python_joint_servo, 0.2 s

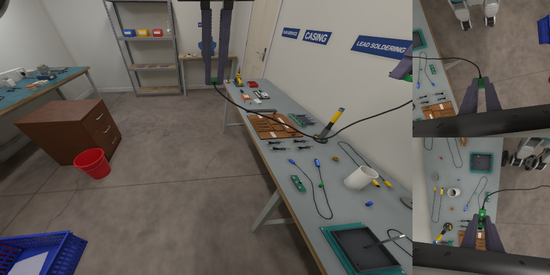R joints 140 41 -124 47 115 -115 0, 484 -451 468, 1 0 -100, 0 100 0, 16. L joints 129 -4 -94 46 -56 112 -125, 459 -15 464, 0 0 -100, 0 100 0, 15. Torso joints 384. Base. Head 0 41. Camera 152 1 561, 75 0 -66, 0 -100 0
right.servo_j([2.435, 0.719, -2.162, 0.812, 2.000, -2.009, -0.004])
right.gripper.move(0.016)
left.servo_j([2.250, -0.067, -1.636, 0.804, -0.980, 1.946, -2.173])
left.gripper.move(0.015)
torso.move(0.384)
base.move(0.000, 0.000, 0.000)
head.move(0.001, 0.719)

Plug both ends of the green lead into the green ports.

right.servo_j([2.436, 0.725, -2.162, 0.813, 1.997, -2.010, -0.008])
right.gripper.move(0.000)
left.servo_j([2.249, -0.076, -1.637, 0.791, -0.980, 1.951, -2.177])
left.gripper.move(0.000)
base.move(-0.006, 0.000, 0.004)
